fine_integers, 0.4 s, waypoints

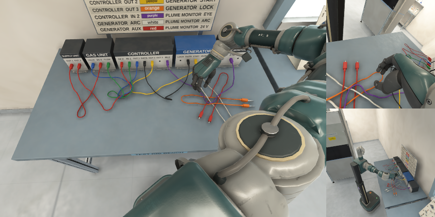R 329 -434 903, -12 7 -99, 12 99 5, 24, tips 15 28 124, 24 66 125, 6 66 125, -10 40 66, -22 39 60. Base. Head -37 60. Camera 105 -47 1438, 39 -30 -87, -61 -79 0
32886,-43401,90262,-1692,-30117,-901,2357,1508,2755,12428,2362,6587,12538,616,6636,12512,-1031,4028,6600,-2163,3926,5964,0,0,0,-6532,10519

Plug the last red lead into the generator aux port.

29299,-41780,90164,-10024,-28675,-1425,2378,1506,2764,12428,2324,6655,12500,639,6657,12522,-1037,4028,6615,-2137,3928,5966,-4,7,1,-6515,10514
